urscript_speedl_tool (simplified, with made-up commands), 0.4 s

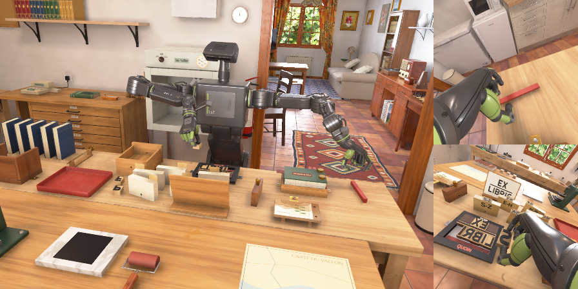R -73 531 1356, 30 94 -19, -23 -12 -96, 24, tips 16 20 106, 17 73 107, 6 45 62, -11 42 56, -22 42 51. L 590 558 1187, -2 96 -29, -100 -1 5, 31, tips 16 -15 108, 16 -79 108, 6 -43 74, -10 -40 66, -21 -39 60. Base. Camera 643, 1 36 93, 100 -3 0

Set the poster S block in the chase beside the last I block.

right: speedl(in_tool([0.199, -0.001, 0.177, 0.17, 0.01, 0.02]), a=5)
right: rq_move(232)
right: set_thumb([0.000, 0.000, 0.000])
right: set_index([0.000, 0.000, 0.000])
right: set_middle([0.000, 0.000, 0.000])
right: set_ring([0.000, 0.000, 0.000])
right: set_little([0.000, 0.000, 0.000])
left: speedl(in_tool([0.000, 0.000, 0.000, 0.00, 0.00, 0.00]), a=5)
left: rq_move(173)
left: set_thumb([0.000, 0.000, 0.000])
left: set_index([0.000, 0.000, 0.000])
left: set_middle([0.000, 0.000, 0.000])
left: set_ring([0.000, 0.000, 0.000])
left: set_little([0.000, 0.000, 0.000])
set_base([0.000, 0.000, 0.000])
